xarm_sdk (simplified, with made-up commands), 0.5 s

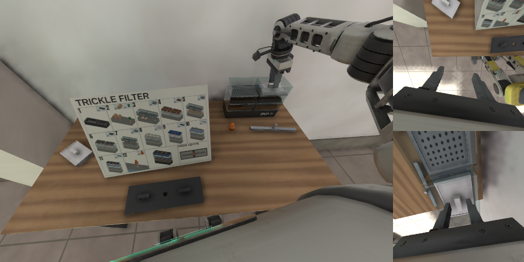R 544 -497 179, -5 -25 -97, 98 -21 0, 36. L 268 391 295, 0 0 -100, -41 -91 0, 66. Base. Head -15 52. Camera 113 -19 512, 59 -16 -79, -26 -97 0
right.set_servo_cartesian([543.8, -497.5, 178.6, 179.9, 15.0, 77.7])
right.set_gripper_position(277)
left.set_servo_cartesian([267.6, 391.3, 294.9, -180.0, -0.1, -24.4])
left.set_gripper_position(513)
base.move(0.0, 0.0, 0.0)
head.move(-14.9, 52.0)

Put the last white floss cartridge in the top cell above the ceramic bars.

right.set_servo_cartesian([501.3, -481.5, 242.9, 180.1, 12.7, 77.8])
left.set_servo_cartesian([336.7, 395.1, 232.3, -180.1, 0.0, -30.3])
base.move(0.0, 0.1, 0.0)
